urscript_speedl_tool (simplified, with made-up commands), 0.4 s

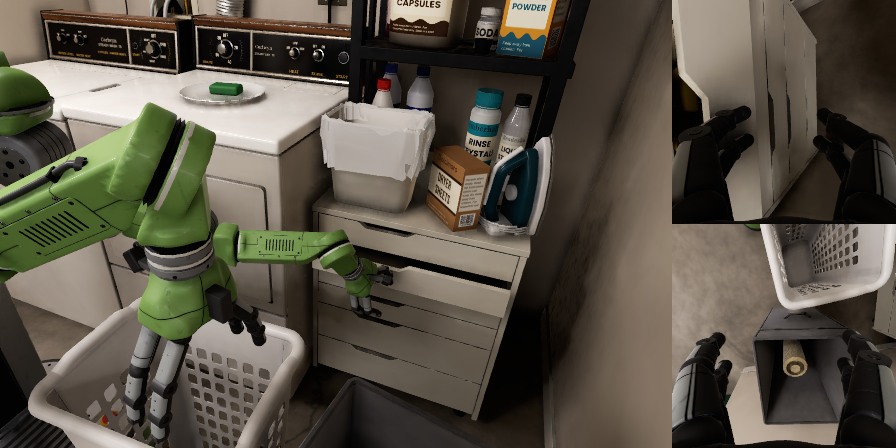R -139 387 328, 0 100 0, 52 0 85, 126, tips 18 -74 147, 18 74 147, -18 74 147, -18 -74 147. L 129 717 859, 48 80 36, -37 55 -75, 73, tips 18 44 147, 18 -45 147, -18 -45 147, -18 45 146. Camera 1249, 1 51 86, 100 -3 0

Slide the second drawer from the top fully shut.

right: speedl(in_tool([0.000, 0.000, 0.000, 0.00, 0.00, 0.00]), a=5)
right: rq_move(0)
right: set_thumb([0.000, 0.000, 0.000])
right: set_index([0.000, 0.000, 0.000])
right: set_middle([0.000, 0.000, 0.000])
right: set_ring([0.000, 0.000, 0.000])
left: speedl(in_tool([-0.021, -0.064, 0.045, 0.10, 0.06, 0.06]), a=5)
left: rq_move(108)
left: set_thumb([0.000, 0.000, 0.000])
left: set_index([0.000, 0.000, 0.000])
left: set_middle([0.000, 0.000, 0.000])
left: set_ring([0.000, 0.000, 0.000])
